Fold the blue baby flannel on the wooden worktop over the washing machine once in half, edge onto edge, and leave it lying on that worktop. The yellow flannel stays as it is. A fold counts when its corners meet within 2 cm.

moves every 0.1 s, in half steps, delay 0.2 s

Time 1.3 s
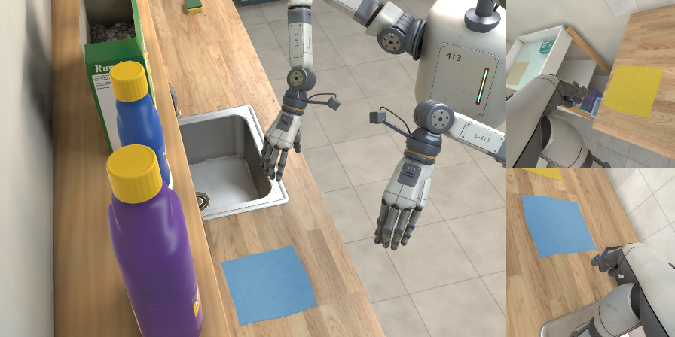C544 R512773538500600500448500415096t515488623i521606624m504606625r487607622l472604602e528676606 L562731449501600501551499586096t515512623i521394624m504394625r487393622l472396602e637709468

hold
Rm500498500
Ri498500500m500481499r500489501l500498501
Ri496500500m500456485r500458494l502476507
Ri495500500m502445462r502437467l506446496
Rm502459456r503449447l507439468
Ri498500500m502482469r502476456l505461455
Rr501496479l501489465
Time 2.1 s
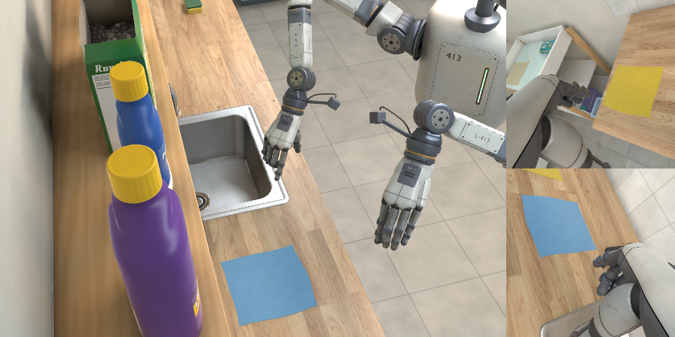C544 R512773538500600500448500415076t515488623i517605624m505553600r488550603l476563606e528676606 L562731449501600501551499586096t515512623i521394624m504394625r487393622l472396602e637709468

Rm500499494l500501484
Rm500500495r500500498l500501494
Rr500501496l501500497 Lm500502500
Li498500500m500519499r500511501l500502501
Rr500500498 Li496500500m500544485r500542494l502524507
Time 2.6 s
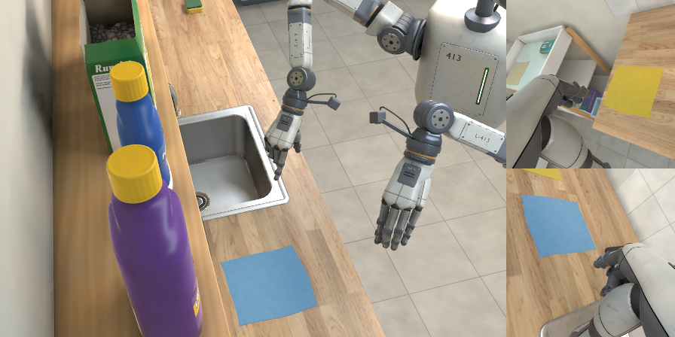C544 R512773538500600500448500415072t515488623i516605624m506544575r490539569l478539561e528676606 L562731449501600501551499586096t515512623i521394624m504394625r487393622l472396602e637709468

Rr500500499 Li495500500m501555462r502563467l506554496
Lm502541456r503551448l507561468
Li498500500m502518469l505539455
Lm501504487l501511465
Lm501501494l500499484
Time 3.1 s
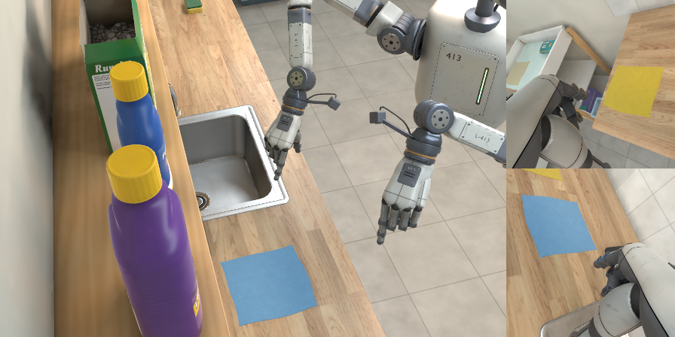C544 R512773538500600500448500415072t515488623i516605624m506544574r490540566l479539560e528676606 L562731449501600501551499586072t515512623i516396624m505455585r490460581l478459587e637709468

Lm500500495r500500495l500499494
Ll501500497
Re501514514 Lr500499497
Re501522523
Re501522523
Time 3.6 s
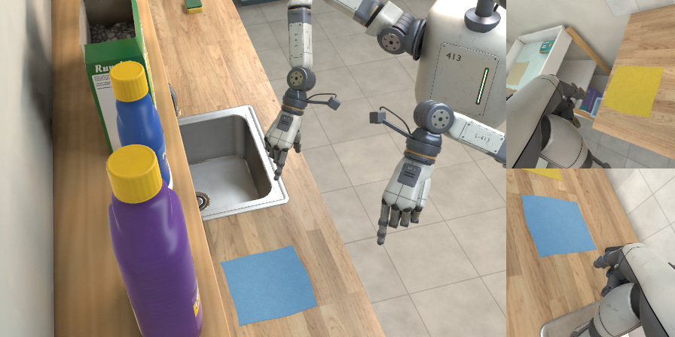C544 R512773538500600500448500415072t515488623i516605624m506544574r490540566l479539560e528676606 L562731449501600501551499586072t515512623i515394624m506456574r490460567l479461560e637709468

Re503522521
Re502522518
R500502492e498526511
R497504476e489534501
R490510454
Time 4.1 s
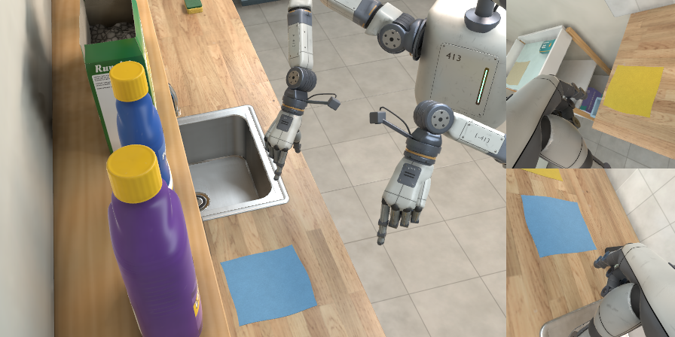C544 R512773538500600500448500415072t515488623i516605624m506544574r490540566l479539560e528682611 L562731449501600501551499586072t515512623i515394624m506456574r490460567l479461560e637709468

R488520433
R486528426
R486532429e494658473
R487536424
R487538419
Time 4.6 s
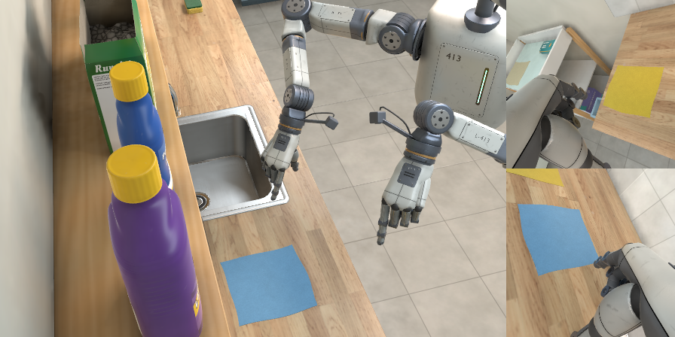C544 R509778522501600500448500415072t515488623i515605624m506544574r490540566l479539560e523706609 L562731449501600501551499586072t515512623i515394624m506456574r490460567l479461560e637709468

R488544417
R490548418
R488550420
R487552421
R487554421
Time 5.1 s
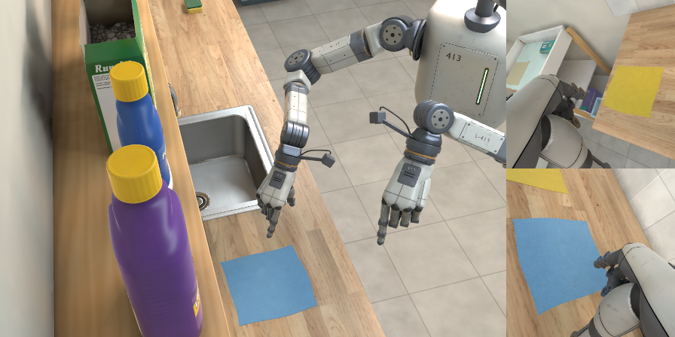C544 R506788503501600501448501415072t515488623i515605624m506544574r490540566l479539560e526737591 L562731449501600501551499586072t515512623i515394624m506456574r490460567l479461560e637709468

R489552426
R488546436
R490536454
R493522472
R497510489
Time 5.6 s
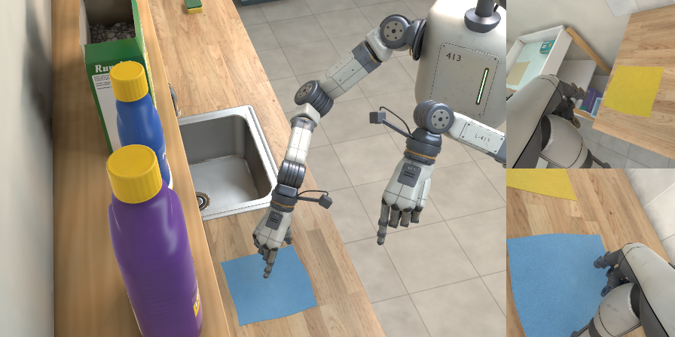C544 R503803482500600501448501415072t515488623i515605624m506544574r490540566l479539560e532746569 L562731449501600501551499586072t515512623i515394624m506456574r490460567l479461560e637709468

hold
hold
hold
hold
R497502500
R496516502
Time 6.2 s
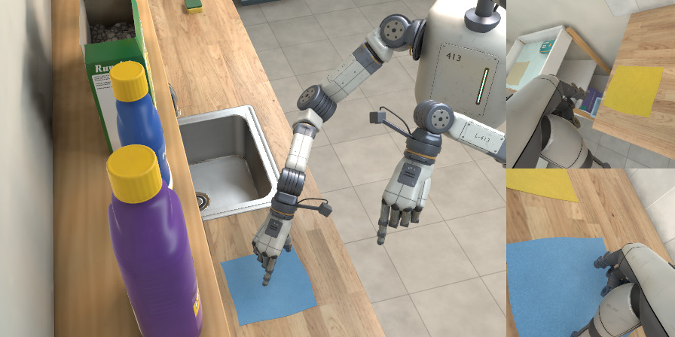C544 R502805479500600500448500415072t515488623i515605624m506544574r490540566l479539560e533747565 L562731449501600501551499586072t515512623i515394624m506456574r490460567l479461560e637709468

R494534500
R494542500
R494538500499498499500
R496530502
R497522500500500500500
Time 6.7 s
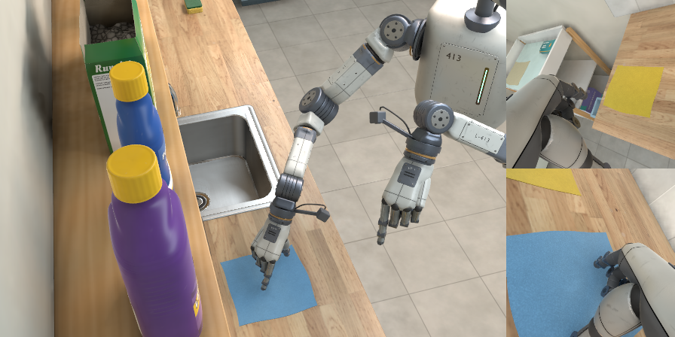C544 R501811479500600500448500415072t515488623i515605624m506544574r490540566l479539560e535748563 L562731449501600501551499586072t515512623i515394624m506456574r490460567l479461560e637709468

R499516501
R500514503
R500512503
R502510504t500503501
hold
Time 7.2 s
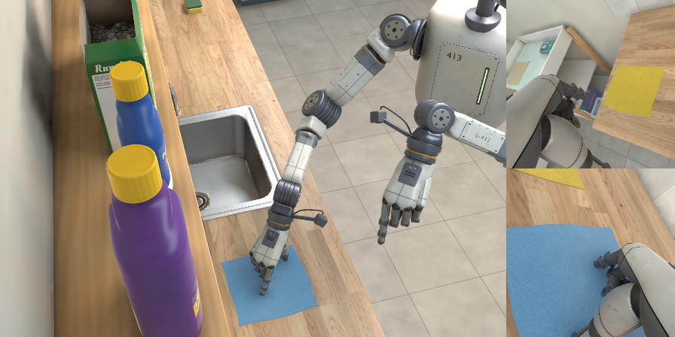C544 R500815479500600499448499414074t515486622i515606624m506544574r490540566l479539560e536749561 L562731449500600501551499586072t515512623i515394624m506456574r490460567l479461560e637709468

R502508504t500504501
R503508508500498500500
R504508514500494500500
R508508524500488500500t500503501i500499500
R512508535500482500500
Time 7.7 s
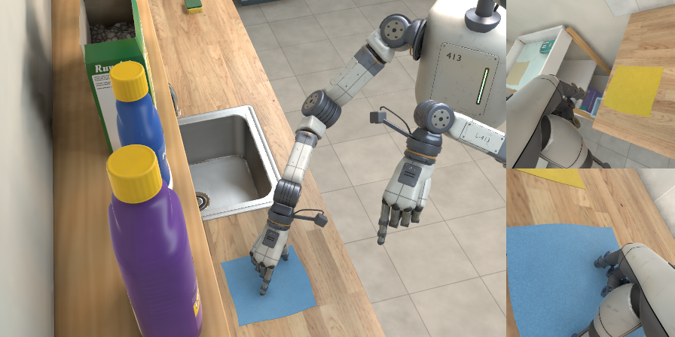C544 R501815479500600500449500414073t515487623i515606623m506544574r490540566l479539560e536749561 L562731449501600501551499586072t515512623i515394624m506456574r490460567l479461560e637709468

R515508546500476500500
R520508553500472500500i500501500
R522508557500468500500
R522508557500466500500
R522508557500466500500t500499499
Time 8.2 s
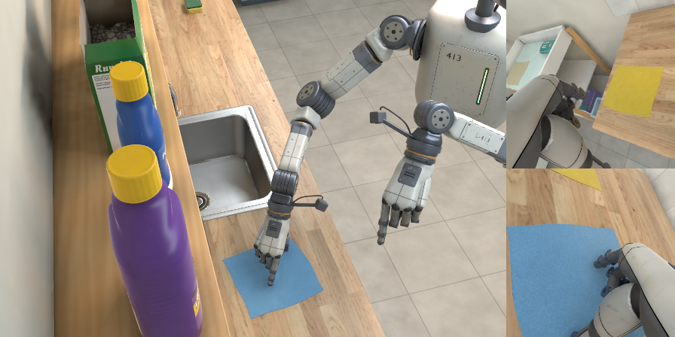C544 R504815488501600500465500406070t515490623i515606624m506544574r490540566l479539560e533748572 L562731449501600501551499586072t515512623i515394624m506456574r490460567l479461560e637709468

R521508554500468500500
R518508549500472500500
R516506542499476499500
R513506530499484499500
R508506521500490500500
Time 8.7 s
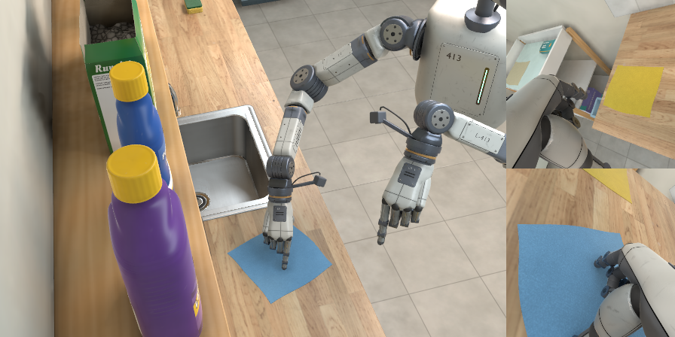C544 R509815501500600500492500400071t515489623i515606624m506544574r490540566l479539560e529744584 L562731449501600501551499586072t515512623i515394624m506456574r490460567l479461560e637709468

R505506512500494500500t501501500
Rt501502500
Rt501503501
hold
Rt502503501
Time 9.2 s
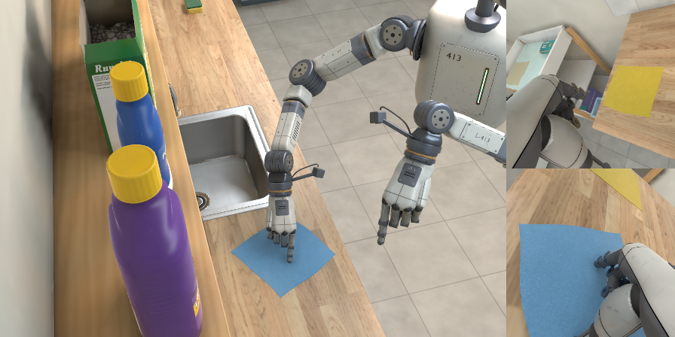C544 R510815506500600500501500400070t515489622i515606623m506544574r490540566l479539560e529743588 L562731449501600501551499586072t515512623i515394624m506456574r490460567l479461560e637709468

hold
hold
hold
Ri500499500
hold
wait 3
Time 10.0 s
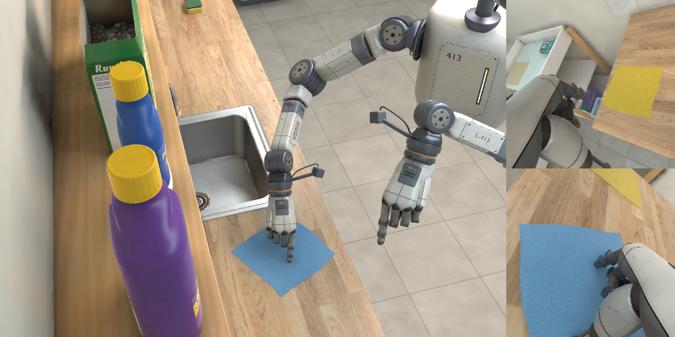C544 R510815506500600500501500400069t515490623i515606623m506544574r490540566l479539560e529742588 L562731449501600501551499586072t515512623i515394624m506456574r490460567l479461560e637709468

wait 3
Rt502502500
Ri500499500
Ri500498500
Rt502502501i500497501
Ri500496501
Ri500495502
Ri500494502
Ri500493502
Rt501501500
Ri500494501
Ri500495501
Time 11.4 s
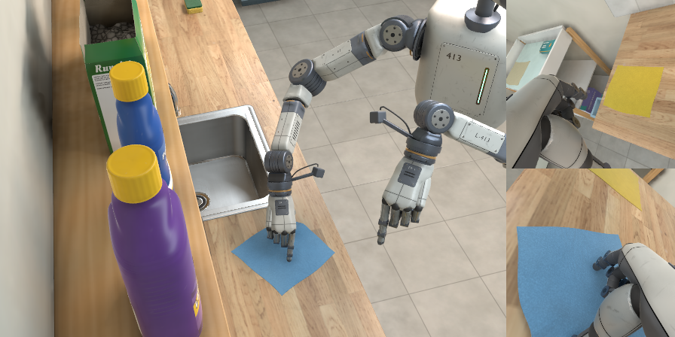C544 R510815506500600500501500400067t516490623i515601625m506544574r490540566l479539560e529742588 L562731449501600501551499586072t515512623i515394624m506456574r490460567l479461560e637709468

hold
Rt501502501i501495501
hold
Ri501495501
Rt500501500
Rt500501500i500496501
Ri500496501
Ri500495501
Rt500501500
hold
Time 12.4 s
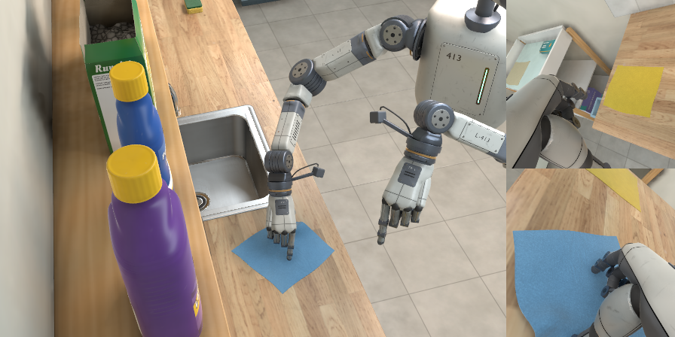C544 R510815505500600499501499400063t516491623i515595626m506544574r490540566l479539560e529742588 L562731449501600501551499586072t515512623i515394624m506456574r490460567l479461560e637709468

hold
hold
Ri501496501
Rt499501500
hold
hold
Ri500497500
hold
Ri501498500
Rt500501500i501498501
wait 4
Ri500498500
Ri500499500
hold
Rt501501500i500499500
hold
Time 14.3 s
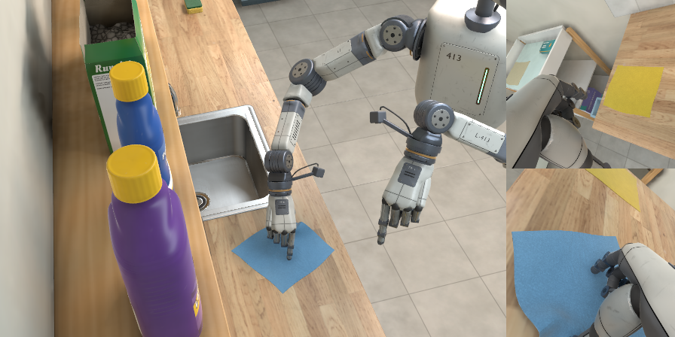C544 R510815505500600499501499400062t516492623i515596626m506544574r490540566l479539560e529743588 L562731449501600501551499586072t515512623i515394624m506456574r490460567l479461560e637709468

Ri500499500
Rt502500500
hold
hold
Rt502500501
hold
Ri501498501
Rt502500500
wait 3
Ri500499500
hold
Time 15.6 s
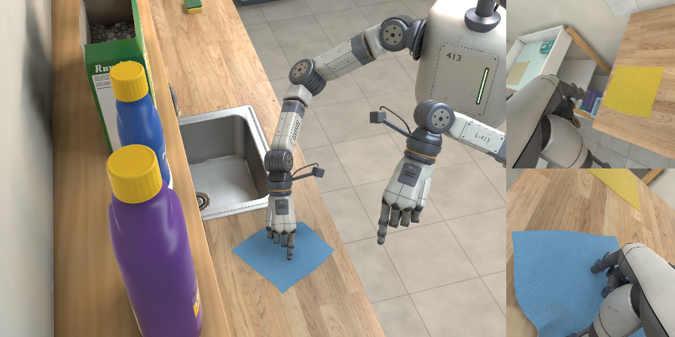C544 R510815505500600499501499400063t518492623i516595626m506544574r490540566l479539560e529742588 L562731449501600501551499586072t515512623i515394624m506456574r490460567l479461560e637709468

Ri499500500
hold
hold
Ri500501500
hold
hold
Ri501501499
Ri501502499
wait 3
Ri500499500
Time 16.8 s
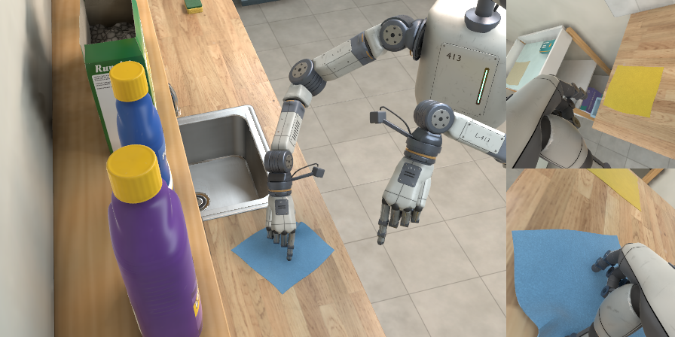C544 R510815506500600500501500400064t518492623i516598625m506544574r490540566l479539560e529742588 L562731449501600501551499586072t515512623i515394624m506456574r490460567l479461560e637709468

hold
Ri500498501
R503508503i500497501
hold
Ri500497501
Ri500497501
hold
hold
hold
Ri500498500
hold
Ri500499500
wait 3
Ri500498501
hold
hold
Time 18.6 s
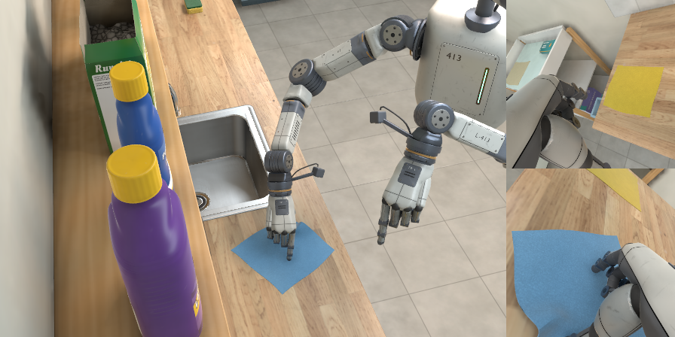C544 R510815505500600499501499400064t518492623i515597626m506544574r490540566l479539560e529743588 L562731449501600501551499586072t515512623i515394624m506456574r490460567l479461560e637709468

hold
Ri501500500
hold
Ri500502499
Ri500502499
Ri500502499
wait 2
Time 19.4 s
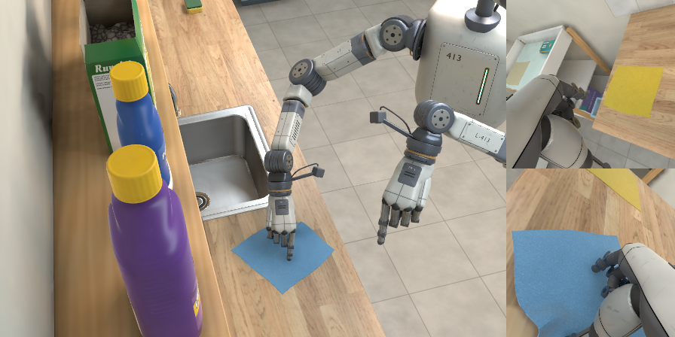C544 R510815505500600499501499400064t518492623i516598625m506544574r490540566l479539560e529742588 L562731449501600501551499586072t515512623i515394624m506456574r490460567l479461560e637709468

hold
Ri500499500
hold
Ri500498501
Ri500497501
Ri500496501
hold
hold
Ri500496501
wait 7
Ri501497501
hold
hold
hold
hold
Ri501498500
Ri500499500
hold
hold
hold
hold
R503494503 L489506509503502503500t500498501i500502501
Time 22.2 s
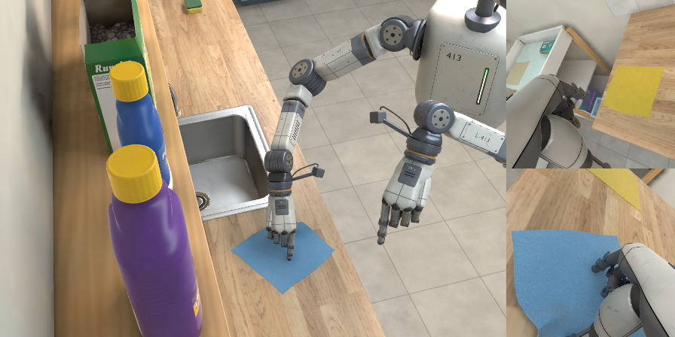C544 R510815505500600499501499400064t518492623i515597626m506544574r490540566l479539560e529743588 L562731449501600501551499586072t515512623i515394624m506456574r490460567l479461560e637709468

R502480504t499509503i500493502 L478512518503504505500t500488501i500511501
R495470503500506500500t497518502i500489500 L466524529506506508500i500512501
R490466505500514500500t497515501i500492499 L458536538509508511500t500487501i500513500
R485466508500524500500t498508499 L454548539511510512500i500512500
R481464510500530500500t499506499i499494499 L454554539508510512500t500494498i500513500
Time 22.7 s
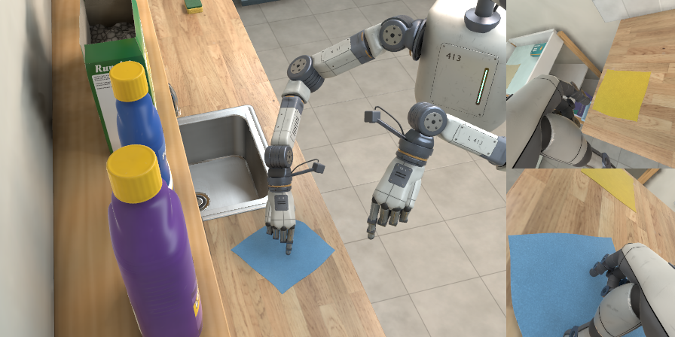C544 R510810506500600500498500400047t516504626i516588627m506544574r490540566l479539560e528740590 L556735454496600505554498584055t515501626i516406625m506456574r490460567l479461560e635712469

R478466510500532500500i500494500l500500499 L454560539508510512500t500491499i500506500
R477468511501532499500t501521498i501478498m500500497r500501498l500500498 L454564542511510512500t500494500i500501500
R477472511501532499500t500502500i500498500m501500500r500501500l500500499 L454568539511510512500t500491500i500511499m500500499r500500498l500500499
R478474510500532500500t501516497i501485497m500500499r500500499l500500499 L454572539509508514500t500496500i500502500m500501500r500500499
R478474510500534500500t499493500i499508500m500500502r500500501l500500501 L454578539509508514500t500489499i500510499m500500499e490540523
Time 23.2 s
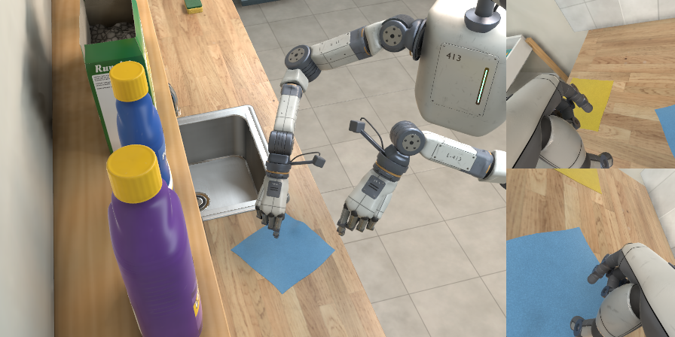C544 R504801509500600500471500404023t515520624i516572625m506544573r490540565l479539559e526736595 L543750465486598515562497578038t515490624i516418625m506456574r490460567l479461560e631722473

R479476511500534500500 L454580539509510514500t500499500i500496500m500500501r500500501
R478476510500532500500i499510501 L454582539508510512500t500501500
R478476510500532500500 L454586542509510511500e482532532
R479480511501530499500 L455584538509508511500e479510524
R479482511501530499500 L459582533508508512500e477500520
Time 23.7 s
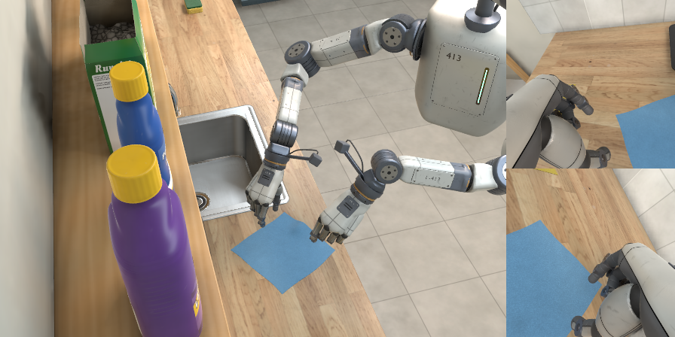C544 R498794512500600500443500418031t515515624i515579625m506544574r490540566l479539560e526734597 L530772477477594525569498572031t515484624i515422625m506456574r490460566l479461559e627734481

R483484507500524500500 L467564524506506511500e478498518
R492490503500514500500 L478542515505504507500e481498515
R496496502500506500500 L491520508e491498508
L499506501
hold
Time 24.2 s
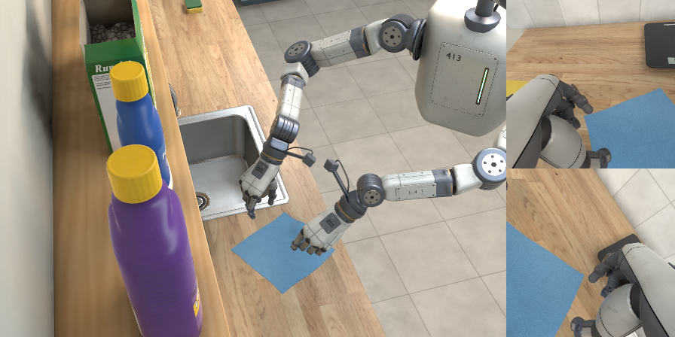C544 R494790514500600500427500432032t515514624i515579625m506544574r490540566l479539560e526734597 L521789484471590532574500568032t515485624i515421625m506456575r490460566l479461559e621735487

hold
R500504500 L500506500
R500518500e500516500 L500518500e500518500
R500536500e500534500 L500534500e500534500
R500546500e500544500 L499546499e499544501
R500548500e500544500 L499548499e497544503
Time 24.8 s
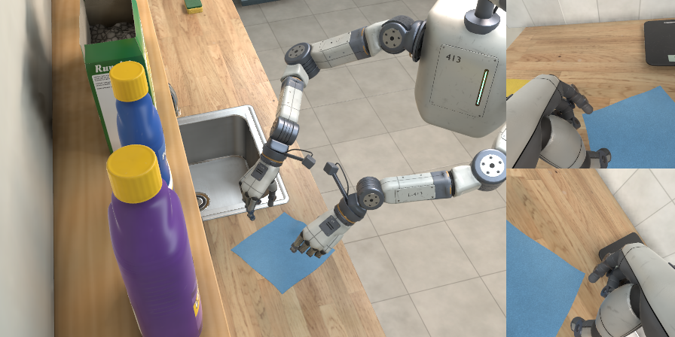C544 R494793514500600500427500432032t515514624i515579625m506544574r490540566l479539560e526735597 L521792484471590532574500568032t515485624i515421625m506456574r490460566l479461559e621736487

R500548500e500544500 L500546500e499544501
R500536500e500540500 L500536500e503540497
R500520500e499528501 L500522500e503528494
Re499510501
hold
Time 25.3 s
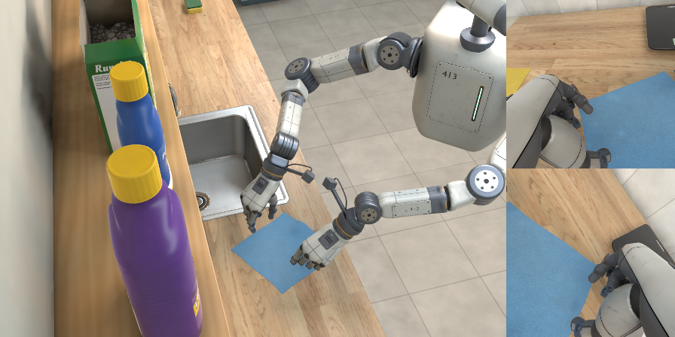C544 R494804514500600500427500432032t515514624i515579625m506544574r490540566l479539560e526747597 L521804484471590532574500568032t515485624i515421625m506456574r490460566l479461559e620748487

hold
hold
hold
R500512500500502500500 L501512501
R500532500 L506534503
R497544500500502500500 L507546504500498500500
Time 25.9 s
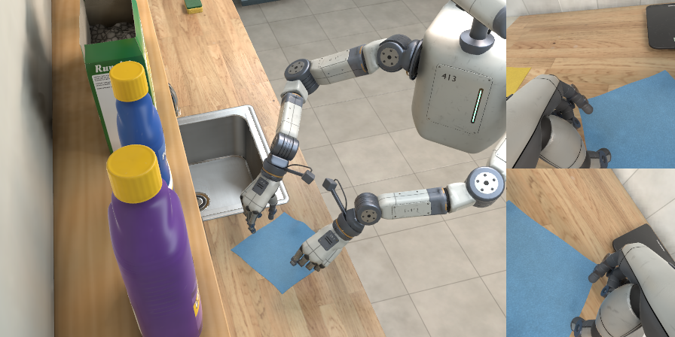C544 R494804514500600500427500432032t515514624i515579625m506544574r490540566l479539560e526748597 L521804484471590532574500568032t515485624i515421625m506456574r490460566l479461559e621749487

R496544502500502500500 L506546503
R499534501500502500500 L504538504
R500526500 L502528504
R499518499 L499518504
R501520501t501501501 L497514500
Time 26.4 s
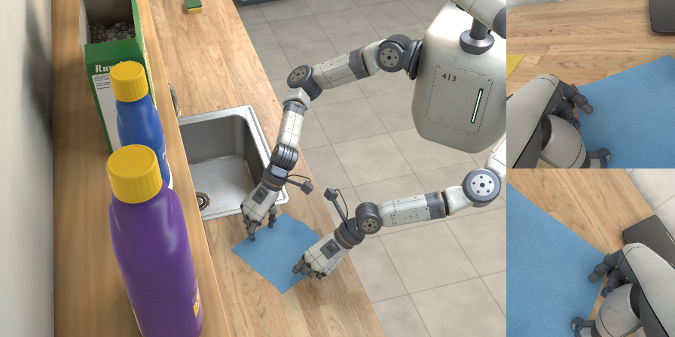C544 R493813514501600500426500433032t515514624i515579625m506544574r490540566l479539560e528753596 L522813485470590532573500568032t515485624i515421625m506456574r490460566l479461559e620754491

R500518503 L497514500
R500516503i501502501
R500514503 Lt498500501
R500512503t502502500 L500510500
Ri500502500
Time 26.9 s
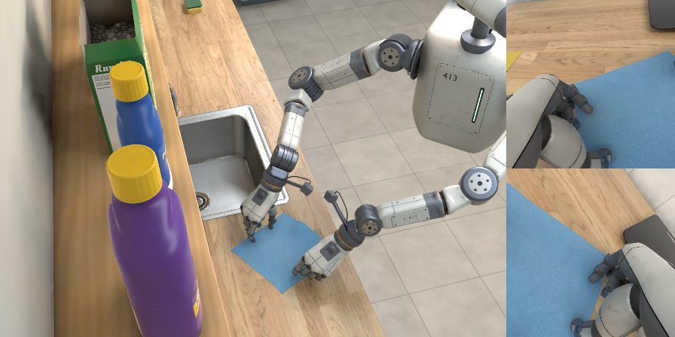C544 R493814513500600500426500433033t514513624i515579625m506544574r490540566l479539560e528754595 L522816486470590532573500568032t517486624i515421625m506456574r490460566l479461559e619754492

R501510501 Lt497501500
hold
Ri500502500
Rt502501500 Lt497501500
Lt496501500
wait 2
Ri500501500
L500510497500500497500t496502500
Rt503501501
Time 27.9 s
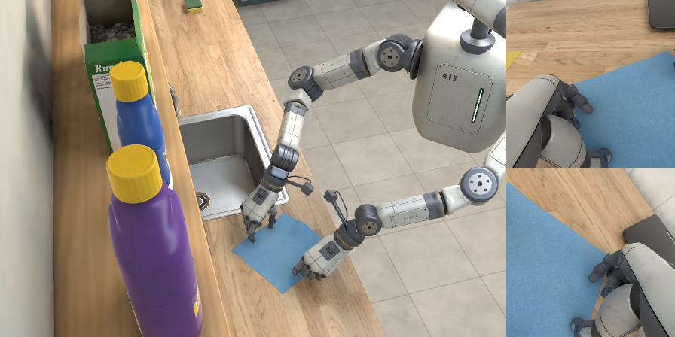C544 R493814514500600500426500433033t515514624i515580625m506544574r490540566l479539560e528753595 L522815486470590532573500568032t516486624i515421625m506456574r490460566l479461559e620754492

hold
L501510499500500500500t495501500
hold
L501512499
Rt503501500
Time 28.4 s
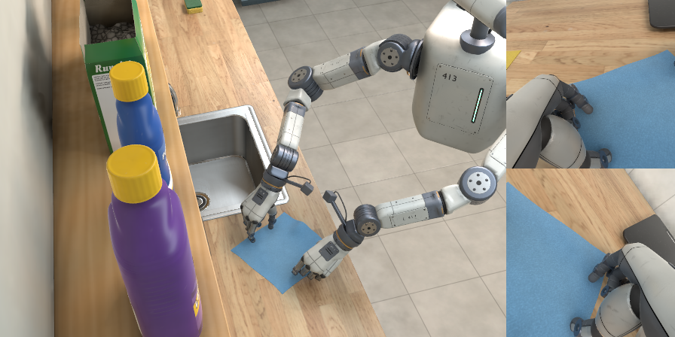C544 R493814514500600500426500433033t515514625i515580625m506544574r490540566l479539560e528753595 L522816486471590533573499568033t516486624i515421625m506456574r490460566l479461559e619754492

hold
R500510500
Lt495502500
L501512499499500499500
Ri499500500 L501510499500502497500
R500510500501500499500
L500512497
Rt502501499 Li499500501
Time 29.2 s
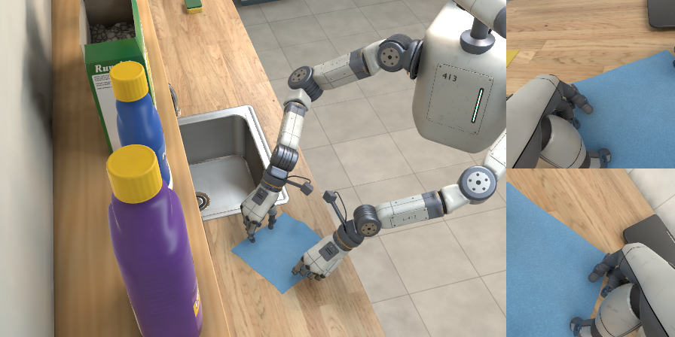C544 R493814514500600500426500433033t515514625i515580625m506544574r490540566l479539560e528753595 L522816486472590534574497567032t515485624i515421625m506456574r490460566l479461559e619753492

hold
hold
Ri501501500 L504512498i500499500
Rt500500501 Li500498500
L503512497500500497500t497501499
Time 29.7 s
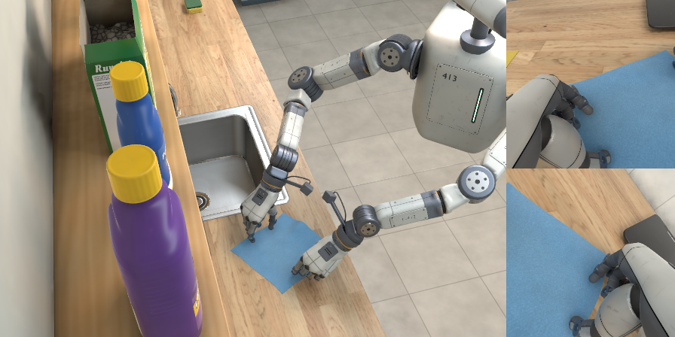C544 R493814514501600500426500433032t517515624i514579625m506544574r490540566l479539560e528753595 L522815486472590534574498567033t514487625i515422626m506456574r490460566l479461559e618753493

Rt499500501 Li500498500
hold
Rt498499500
Ri500500501 Lt498500500
R500512503503500500500t498505500i500495501 Lt500495500i500504500
Ri500495500
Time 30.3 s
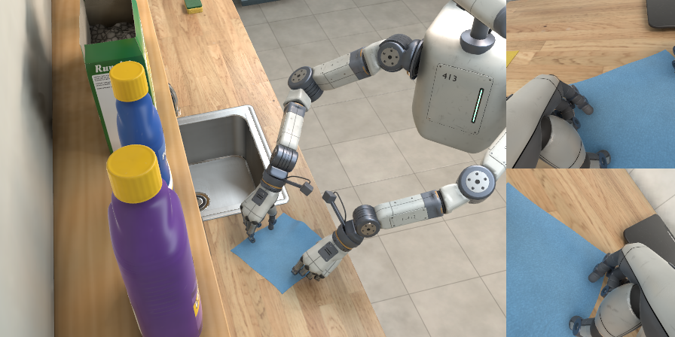C544 R493814514501600500426501433032t516515625i515580625m506544574r490540566l479539560e528753595 L522816486472590534574498567033t514487624i515422625m506456574r490460566l479461559e618753493

R500512503i500495500 L503512500t501495500i500505500
Rt500505500i500494500 L503512500t500495500
Ri500494500
Rt500505500i500493500 Lt500496501i500505500
Rt500505500i500493500 Li499500500
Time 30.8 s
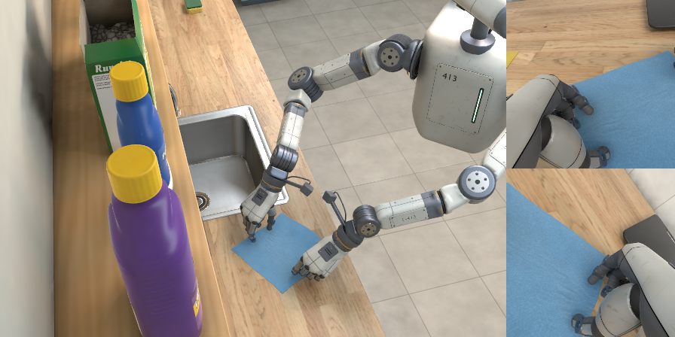C544 R493814513500600500426500433026t515519625i515576626m506544574r490540566l479539560e528754595 L522816486472590534574498567028t515482624i515422625m506456574r490460566l479461559e618753493

Rt500505500i500493500 Lt500496500
Rt500506499i500492499 Lt499495500
Rt501506499i501491499 Lt499495500
Rt500506500i501492500
Lt499495500
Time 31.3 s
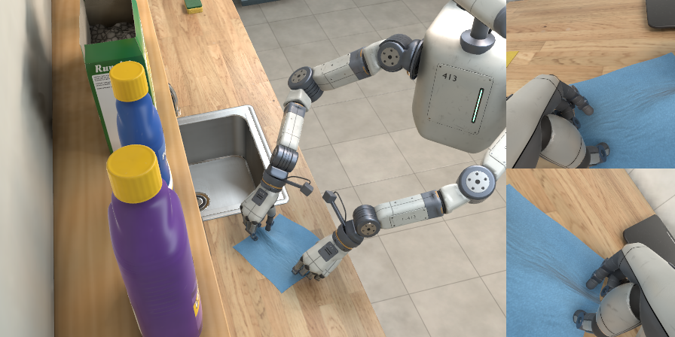C544 R493814513500600500426500433016t515524625i515568626m506544574r490540566l479539560e528754595 L522816486472590534574498567024t516478625i515423625m506456574r490460566l479461559e618753493

Rt500504500i501494500 Lt499494500
Rt500505500i501492500 L503510497
Rt500506500i501492500 Lt498494499
Ri501492500 L503512497t498494499
Rt500506499i501491498
